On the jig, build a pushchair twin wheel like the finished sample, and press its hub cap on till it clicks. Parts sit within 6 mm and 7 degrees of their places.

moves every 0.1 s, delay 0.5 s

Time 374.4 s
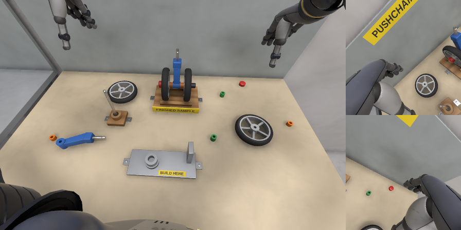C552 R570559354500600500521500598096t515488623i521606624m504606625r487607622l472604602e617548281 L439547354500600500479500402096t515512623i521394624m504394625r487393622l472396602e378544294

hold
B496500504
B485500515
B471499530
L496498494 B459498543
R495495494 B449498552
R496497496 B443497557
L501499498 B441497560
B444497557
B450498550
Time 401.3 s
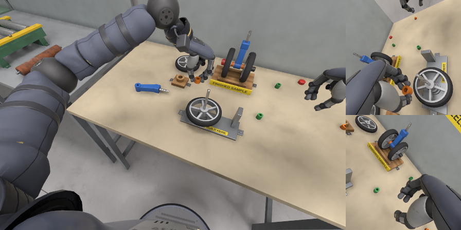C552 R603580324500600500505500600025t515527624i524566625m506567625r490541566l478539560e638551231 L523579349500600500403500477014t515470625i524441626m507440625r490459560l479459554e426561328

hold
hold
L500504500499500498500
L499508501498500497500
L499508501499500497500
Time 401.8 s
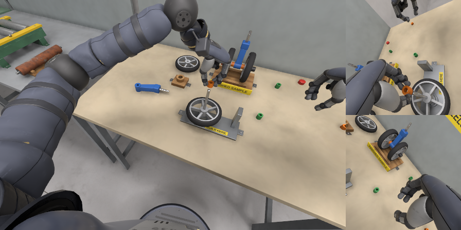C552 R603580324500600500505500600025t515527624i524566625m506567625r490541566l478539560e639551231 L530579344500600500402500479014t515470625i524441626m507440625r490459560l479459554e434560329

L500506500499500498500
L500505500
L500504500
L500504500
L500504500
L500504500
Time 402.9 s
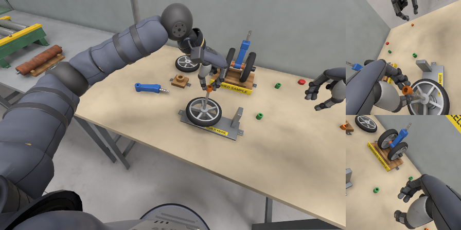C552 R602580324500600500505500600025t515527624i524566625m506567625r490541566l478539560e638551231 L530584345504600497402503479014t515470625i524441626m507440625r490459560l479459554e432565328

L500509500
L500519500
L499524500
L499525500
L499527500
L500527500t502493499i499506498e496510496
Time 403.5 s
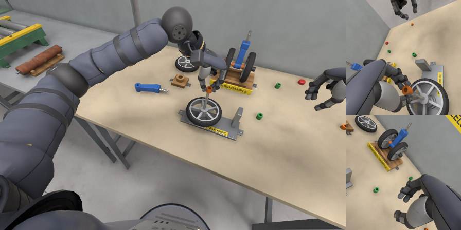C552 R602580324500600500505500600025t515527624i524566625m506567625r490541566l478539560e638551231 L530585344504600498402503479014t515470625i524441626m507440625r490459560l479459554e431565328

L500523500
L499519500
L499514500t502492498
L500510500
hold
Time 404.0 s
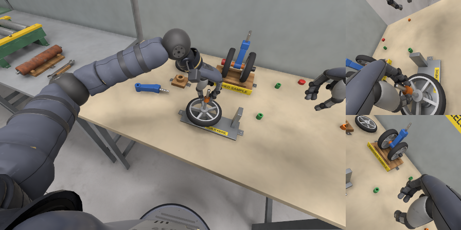C552 R602580324500600500505500600025t515527624i524566625m506567625r490541566l478539560e638551231 L530600344504600497402503479014t515470625i524441626m507440625r490459560l479459554e429573326

Lr500499499
Li498506498m500503499
Lt502491498i498507498r500499498l500500499
Lt501493498i499505498m500502499r500500499
Lt500498500i500502500m500501500
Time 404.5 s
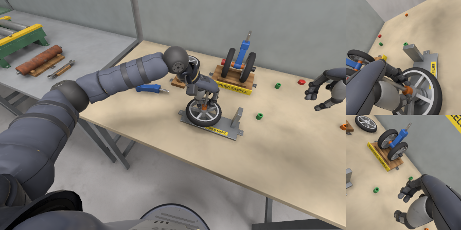C552 R602580324500600500505500600025t515527624i524566625m506567625r490541566l478539560e638551231 L530608345504600498402503479014t515470625i524441626m507441625r490459560l479459554e429577325

Lt500501500i500499500m500499500r500500501l500500501
Lt500502500i500498500m500497500r500500501
Lt500503500i500497500m500496500
Lt500504500i500496500m500495500
Lt500504499i500492499m500493500r500500502l501501502
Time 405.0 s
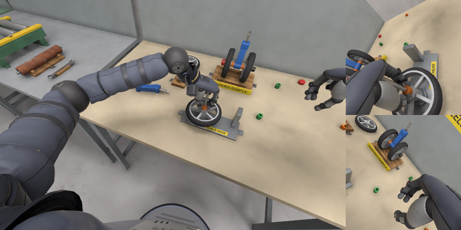C552 R602580324500600500505500600025t515527624i524566625m506567625r490541566l478539560e638551231 L530608345504600498402503479014t515470625i524441626m507441625r490458558l479459553e429577325

Lt500502499l501502503
hold
Lt500499500i500499500r500500502l500501502
L499499500l500500502
L499489500r499500502
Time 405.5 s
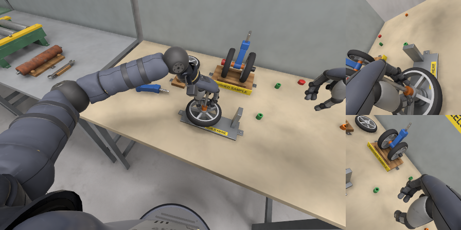C552 R602580324500600500505500600025t515527624i524566625m506567625r490541566l478539560e638551231 L530608345504600498402503479023t515474625i524437626m507436625r490458559l478460554e429577325

L500475500r499500502l500500502
L501459500
L499451499
L492452501r500501501
L482459503500499500500
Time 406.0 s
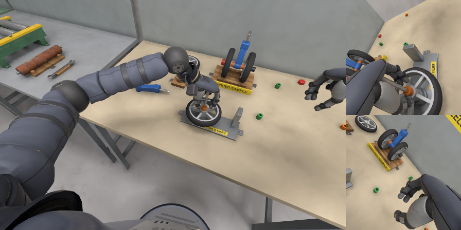C552 R602580324500600500505500600025t515527624i524566625m506567625r490541566l478539560e638551231 L530607345504600497402503479028t515475624i524431625m507432625r490458563l479461558e428576325

L466476506
L453493508500499501500r500501501
L447500509500498501500e456498485
L447500508500498501500
L448500508501498501500
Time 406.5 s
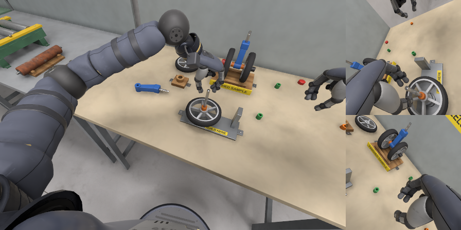C552 R602580324500600500505500600025t515527624i524566625m506567625r490541566l478539560e638551231 L526582345504600498402503478028t515475624i524432625m507431625r490459565l478462559e428564328

L448500509501498501500
L448500509500498501500
L447500509
L447500508500498502500
L448500508
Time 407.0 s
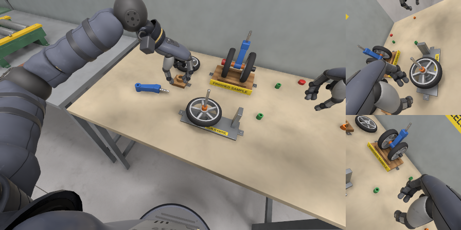C552 R603580324500600500505500600025t515527624i524566625m506567625r490541566l478539560e639551231 L501580349503600499403502476028t515475624i524432625m507431625r490460566l478462559e410563321

L449500508500498501500
L451499508500498501500e477490476
L461500507
L474500505
L488500502
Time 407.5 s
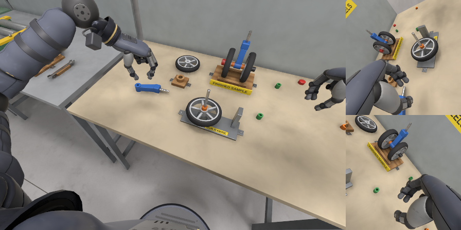C552 R603580324500600500505500600025t515527624i524566625m506567625r490541566l478539560e639551231 L469580354501600500404501472028t515475624i524432625m507431625r490460566l478462559e387562305

L497500501500499501500
hold
hold
B501500499
B507500493
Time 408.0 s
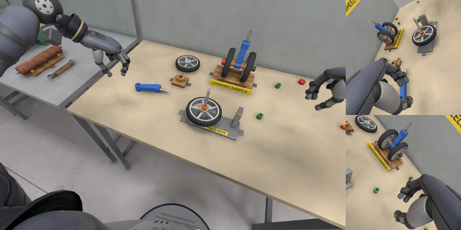C552 R603580324500600500505500600025t515527624i524566625m506567625r490541566l478539560e639551231 L451580358500600500405500470028t515475624i524432625m507431625r490460566l478462559e380559297

L500500500 B519500481
R502502502 B533499467
L503502505 B545498456
R503503504 L504502505 B553498448
B558497444
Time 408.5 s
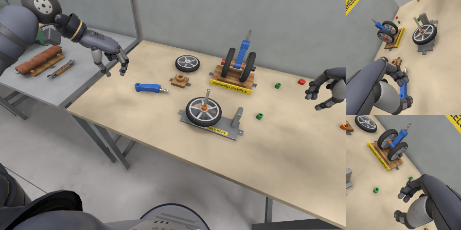C552 R603579325500600500505500600025t515527624i524566625m506567625r490541566l478539560e639551232 L451580358500600500405500469028t515475624i524432625m507431625r490460566l478462559e380559297

R501500499500501500500 L501500500500501500500 B559497441
B558497443
B553497449
B545498456
B535499467
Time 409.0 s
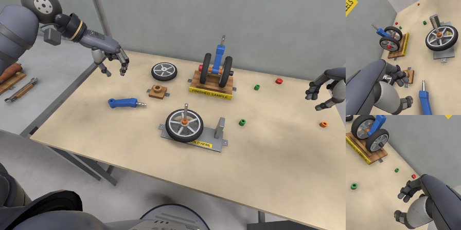C552 R603580324500600500505500600025t515527624i524566625m506567625r490541566l478539560e638551230 L451580358500600500405500469028t515475624i524432625m507431625r490460566l478462559e377559290

L498498496 B522499479
R498497497 B509499491
R497497497 L497498495501499500500
hold
hold
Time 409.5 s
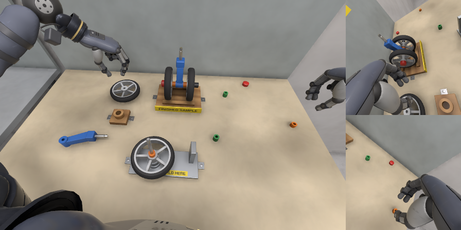C552 R603580324500600500506500600025t515527624i524566625m506567625r490541566l478539560e638551230 L451580357500600499405499470028t515475624i524432625m507431625r490460566l478462559e379559296

hold
hold
hold
hold
hold
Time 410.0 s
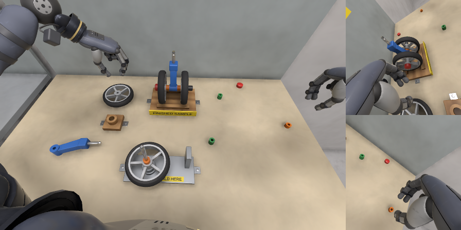C552 R603579325500600500506500600025t515527624i524566625m506567625r490541566l478539560e639551232 L451580358500600501405500469028t515475624i524432625m507431625r490460566l478462559e380559297

hold
L496503496500505500500t500504500i500496500m500496500 B500500500
L492507490500510500500t500507500i500494500m500494500
L487510485500514500500t500506500
L484513482500517500500
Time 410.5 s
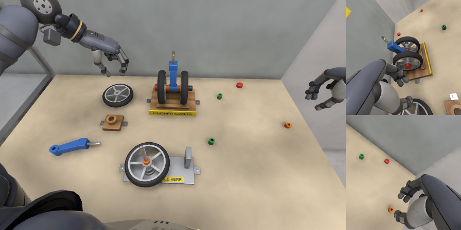C552 R602580324500600500506500600025t515527624i524566625m506567625r490541566l478539560e639551231 L451580358500600500405500469028t515475624i524432625m507431625r490460566l478462559e380559296

L484514482500518500500
L484514482500518500500
L484514481499519500500
L484514481499519500500
L484513482500518500500
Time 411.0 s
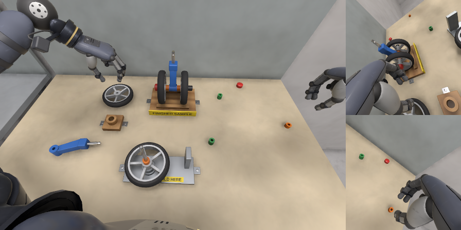C552 R602580324500600500506500600025t515527624i524566625m506567625r490541566l478539560e639551231 L446584352500600501401500489040t515481624i524426625m507426625r490460566l478462559e377559292

L484513482500519500500
L484514481500519500500
L484514481500518500500
L484514481499518501500
L484514482499519501500
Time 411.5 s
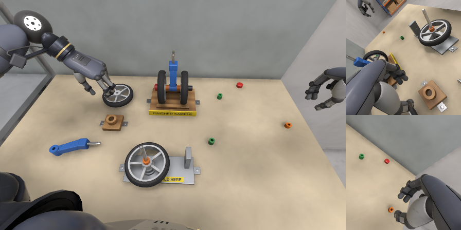C552 R602580324500600500506500600025t515527624i524566625m506567625r490541566l478539560e638551231 L437591342500600501402500521041t515481624i524426625m507426625r490460566l478462559e374559287

L484514482500519500500
L484513481500519500500
L484513481500519500500
L484514482500518500500
L484514482500518501500
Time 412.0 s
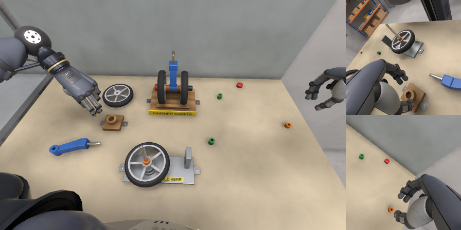C552 R602580324500600500506500600025t515527624i524566625m506567625r490541566l478539560e638551231 L429599332500600500416500555041t515481624i524426625m507426625r490460566l478462559e371558282

L484514481499519501500
L484513482500519500500
L485513483500517500500
L488510486500513500500
L492506490500509500500
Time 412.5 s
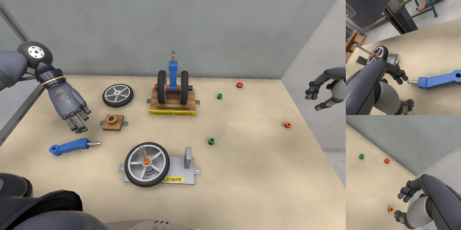C552 R602580324500600500506500600025t515527624i524566625m506567625r490541566l478539560e638551231 L419607320500600501444499583041t515481624i524426625m507426625r490460566l478462559e369555276

L496503495499505500500
hold
hold
hold
L500507500
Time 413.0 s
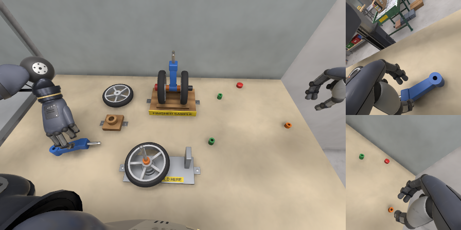C552 R602580324500600500506500600025t515527624i524566625m506567625r490541566l478539560e639551231 L412613313501600501468499595041t515481624i524426625m507426625r490460566l478462559e367552273

L500513499
L500514499
L500513500
L500512500
L500511500
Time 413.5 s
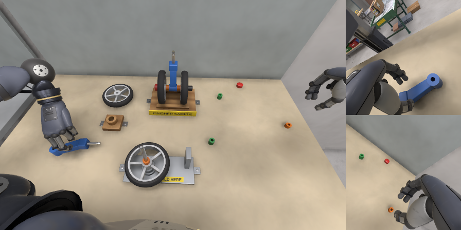C552 R602580324500600500506500600025t515527624i524566625m506567625r490541566l478539560e638551231 L411614312501600500471500596041t515481624i524426625m507426625r490460566l478462559e367552272

L500510500
L500509500
L500506500
hold
hold
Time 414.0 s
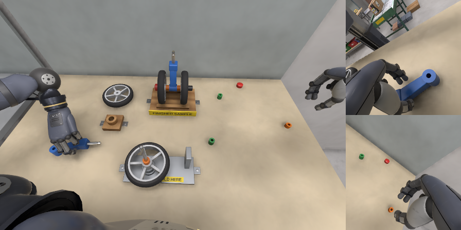C552 R602580324500600500506500600025t515527624i524566625m506567625r490541566l478539560e638551231 L411622312501600500471500596041t515481624i524426625m507426625r490460566l478462559e368554273

hold
Rt500496500i500505500m500504500 Lt500494500i499505500m499505500
hold
Li500505500m500505500
Lt500496500i500505500m500505500
Lt500496500i500505500m500505500
Lt500496500i500505500m500505500
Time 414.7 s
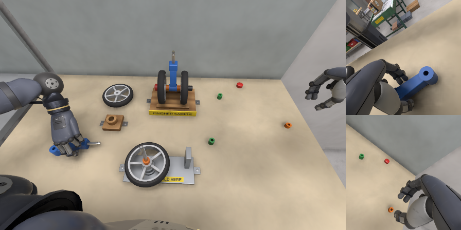C552 R602580324500600500506500600025t515527624i524566625m506567625r490541566l478539560e638551231 L411625312501600500471500596041t515481624i524426625m507426625r490460566l478462559e368555274

Lt500501500i500506500m500501500
Lt500496499i500502499m500502499
Lt501488497i499504498m500504498r500500498l501499498
Lt502481495i499505498m500507497r500500497
R502505501 L500493500t502482495i499507498m500508497l501499497
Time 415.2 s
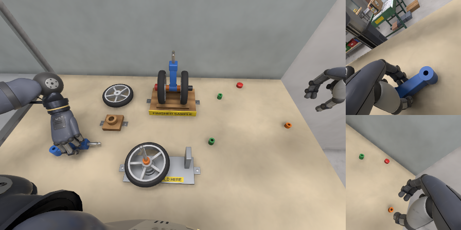C552 R602580324500600500506500600033t515523624i524571625m506571625r490541566l478539560e638551231 L411625312501600500471500596025t515474625i524434626m506434626r490460566l478462559e368555274

R506514504500502500500 L500482499i499508498r500500497
R510524507500503500500 L504473496i499509498m499509497r500500497l501500498
R514533510500504500500 L511469491l500500498
R516540512500505500500 L519468484501501501500r500500497l500500498
R517542513501505500500 L527469477
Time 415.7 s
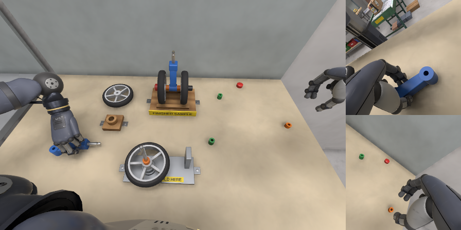C552 R603580324500600500506500600033t515523624i524571625m506571625r490541566l478539560e639551231 L411625312501600500471500596022t515472624i524435625m506435625r490460564l479461558e368555274

R516541513501504500500 L533468474500501500500m500508497r500499497l500499498
R515539512500504500500 L536468474499501499500
R513533510500504500500 L537468477
R510524508500503500500 L538468480499501499500r500499498l500499498
R506514504501502499500 L539468483e513517533
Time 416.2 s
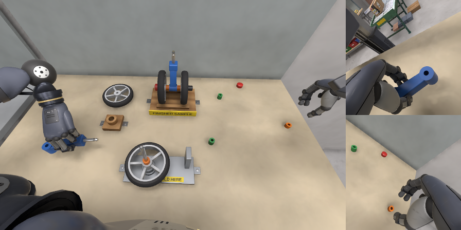C552 R609597330500600499513500599033t515523624i524571625m506571625r490541566l478539560e638556232 L417609306500600501472499596022t515472624i524436626m506435625r490460560l479460554e367550271

R502505501501501499500 L540468485499501500500e520517543
L542470488r500498499
L546476491500501500500
L550482495500501499500
L552487499499501499500
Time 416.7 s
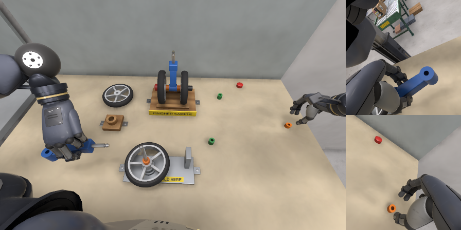C552 R616614335500600499519501598033t515523624i524571625m506571625r490541566l478539560e637560235 L438591293500600501474499597022t515472624i524436626m506435625r490459557l478459552e370555280

L552492503499501500500e555502545
L553496507e554499537
L552497511500501499500e553499530
R500500500 L549498514e550499523
L539502514500501499500e538500514
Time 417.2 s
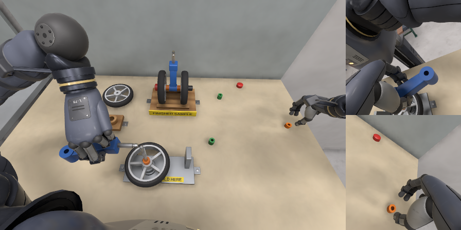C552 R617615335501600500520500598033t515523624i524571625m506571625r490541566l478539560e637560235 L463578288500600501476499597022t515472624i524436626m506435625r490457556l478459551e394563311

L524509510
L511511505
hold
hold
L500500500
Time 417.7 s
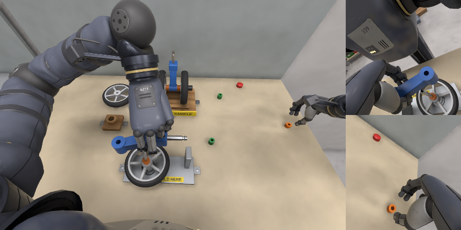C552 R616615335501600500520500598033t515523624i524571625m506571625r490541566l478539560e637560235 L490576293500600500478500598022t515472624i524436626m506435625r490457556l478459551e421562326

hold
L500501500
L500503501499499501500
L500504501
L500504500499499501500
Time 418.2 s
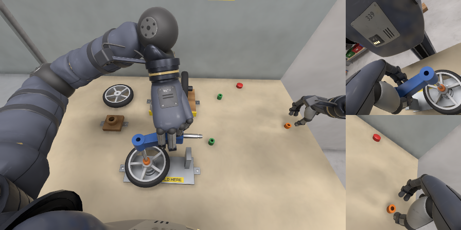C552 R617616335501600500520500598033t515523624i524571625m506571625r490541566l478539560e638560235 L495579295500600500479500598022t515472624i524436626m506435625r490457556l478459551e424564326

L500503500
L500503500
L500503500
L500504499
L500504500
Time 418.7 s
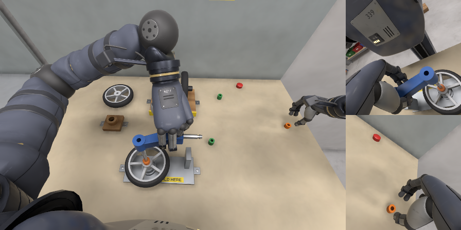C552 R617616335501600500520500598033t515523624i524571625m506571625r490541566l478539560e637560235 L495581296499600499478501597022t515472624i524436626m506435625r490457556l478459551e423566326

L499504500
L499504500
hold
hold
hold
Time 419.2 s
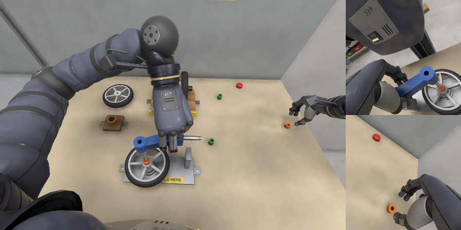C552 R617616335501600500520500598033t515523624i524571625m506571625r490541566l478539560e637560235 L496583295499600499477501597022t515472624i524436626m506435625r490457556l478459551e423567326

R500507500 L500510500
R500513500 L500521500
R499515500 L500527500
R499514500 L500528500
R500512499 L500526499
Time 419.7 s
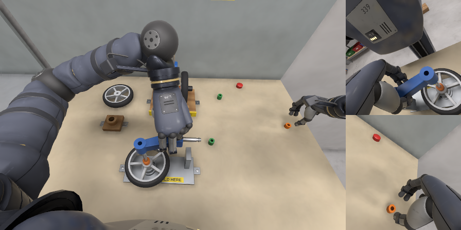C552 R617616335501600500520500598033t515523624i524571625m506571625r490541566l478539560e637560235 L495584296499600499477501597022t515472624i524436626m506435625r490457556l478459551e423568326

R500511499 L500523499
R500510500 L499517499
R500509500 L499511500
R500505500
hold
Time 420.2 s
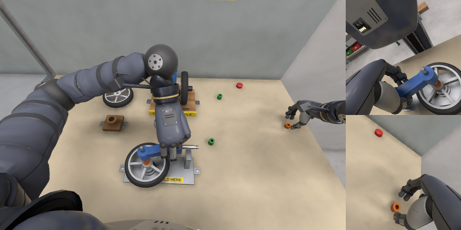C552 R616623335500600500520500598033t515523624i524571625m506571625r490541566l478539560e637562235 L495598296499600498477501597022t515472624i524436626m506435625r490457556l478459551e420575322

hold
hold
L500500500
Rt500506500i500496500m500495500 Lt501492498i499504499m500504499
Lt499500500i500501500m500501500
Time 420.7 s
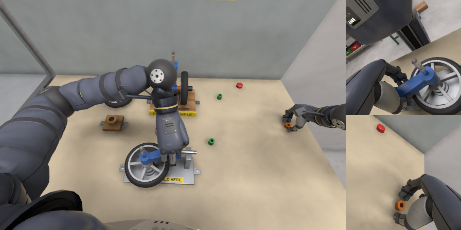C552 R616627335501600500520500598033t515523624i524571625m506571625r490541566l478539560e637564236 L495604296499600499477501597022t515472624i524436626m506435625r490457556l478459551e419578321

Rt500506500i500496500m500495500 Lt500501500i500498500m500499500
Rt500505500i500496500m500495500 Lt500502500i500497500m500497500
Rt500504500i500496500m500495500 Lt500503500i500496500m500496500
Rt500504500i500496500m500495500 Lt500505500i500493500m500494500r500501502l500501501
Rt500505500i500496500m500497500 Lt500504500i500495500r500504504l501502505
Rt500500499i500496500m500500499 Lt500502500r500501505l500501504
Rt500502499i500499500m500498499 Lr500501503
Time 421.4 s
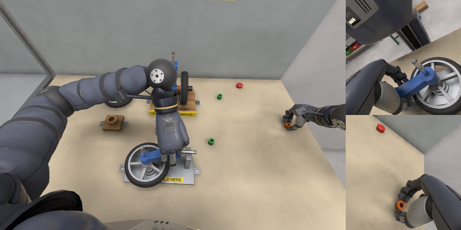C552 R616627335501600500520500598022t515529624i524567625m506565625r490541566l478539560e637564236 L495604296499600499477501597025t515474624i524434626m507434626r490457556l478459551e419578321

Rt500507498i500498499m500496498r500500499l501500499 Lr500499504l501501504
Rt501509498r500500497l501500497 Ll501501504
Rt501507498m500497499 Lr500499503l501501504
R500494500r500500497l500500497 L500493500r500500502
R500482500t500505499m500496499r500500497l500501498 L500482500l500500501
